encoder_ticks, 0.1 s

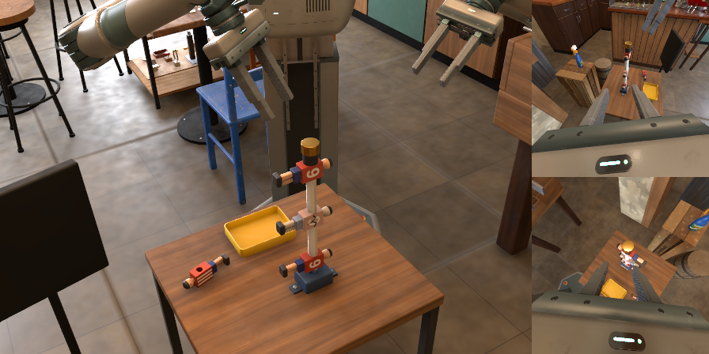R joints 81 34 -58 105 -90 89 15, 625 -75 428, 17 44 -88, 81 -57 -13, 56. L joints 15 66 2 141 -97 61 15, 495 248 406, 56 -64 -53, -68 -72 15, 54. Torso joints 767. Base. Camera 1607 -67 978, -81 -3 -59, 1 100 -6
2972,2437,1383,3244,1020,3062,2222,56,2216,2793,2069,3657,949,2745,2215,54,767,0,0,2048

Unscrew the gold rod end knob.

3020,2363,1331,3164,1004,3129,2296,56,2385,2697,1899,3640,860,2836,2243,54,767,0,0,2048
